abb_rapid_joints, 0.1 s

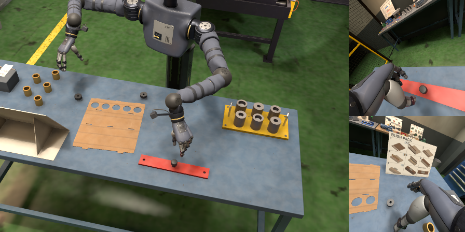R joints 84 77 -73 118 73 -66 59, 523 -307 195, 5 29 -96, 98 -18 0, 96, tips 15 -12 123, 21 106 124, 4 106 125, -13 107 122, -28 104 102. L joints 82 43 -75 68 45 -88 77, 688 412 132, 1 -1 -100, -57 -82 0, 35, tips 15 -13 124, 15 -81 125, 6 -44 74, -10 -40 66, -21 -39 60. Torso joints 683. Base. Camera 1593 817 1371, -62 -30 -72, -48 87 5
T_ROB_R: MoveAbsJ [84.3,77.0,-73.4,117.7,73.3,-65.5,59.4], vmax, fine, tool0;
T_ROB_R: g_MoveTo 96.0;
T_ROB_R: Set_thumb [15.0,-12.0,123.1];
T_ROB_R: Set_index [21.1,105.7,124.2];
T_ROB_R: Set_middle [4.0,106.2,125.3];
T_ROB_R: Set_ring [-12.5,106.8,121.6];
T_ROB_R: Set_little [-28.2,104.4,102.2];
T_ROB_L: MoveAbsJ [82.1,43.5,-74.9,67.5,45.2,-87.5,77.2], vmax, fine, tool0;
T_ROB_L: g_MoveTo 34.7;
T_ROB_L: Set_thumb [15.3,-12.6,124.3];
T_ROB_L: Set_index [15.3,-81.1,125.0];
T_ROB_L: Set_middle [6.3,-43.5,74.1];
T_ROB_L: Set_ring [-9.7,-40.0,66.3];
T_ROB_L: Set_little [-21.4,-38.8,59.7];
Set_torso [683.2];
Set_base [0.0,0.0,0.0];

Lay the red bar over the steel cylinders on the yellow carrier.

T_ROB_R: MoveAbsJ [84.3,77.1,-73.4,117.8,73.3,-65.5,59.4], vmax, fine, tool0;
T_ROB_R: Set_thumb [14.9,-11.9,123.1];
T_ROB_R: Set_index [21.1,105.6,124.3];
T_ROB_R: Set_middle [3.9,106.2,125.3];
T_ROB_R: Set_ring [-12.6,106.7,121.6];
T_ROB_R: Set_little [-28.2,104.3,102.2];
T_ROB_L: MoveAbsJ [78.8,40.3,-75.6,63.0,43.2,-83.7,77.5], vmax, fine, tool0;
T_ROB_L: g_MoveTo 35.5;
T_ROB_L: Set_thumb [15.4,-11.9,124.2];
T_ROB_L: Set_index [15.3,-81.5,124.9];
T_ROB_L: Set_middle [6.3,-43.5,73.5];
T_ROB_L: Set_ring [-9.7,-40.0,66.4];
T_ROB_L: Set_little [-21.3,-38.9,59.4];
